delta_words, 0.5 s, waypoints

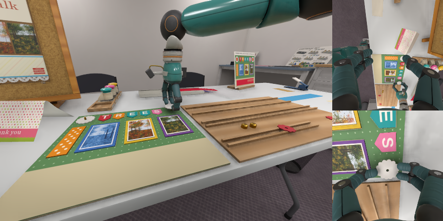R 19 150 369, 0 100 0, -25 0 97, 38, tips 0 -29 130, 12 26 130, -12 26 131. L -361 -116 130, 0 100 0, -25 -1 97, 67, tips 0 43 146, 12 -41 146, -12 -41 146. Base. Head -14 24. Camera 929, 0 41 91, 100 0 0

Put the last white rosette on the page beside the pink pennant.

R down 8 away 1 tipaway 0 close 4t500502499i500500500m500498499 L open 1t500500500i500500500m500500500
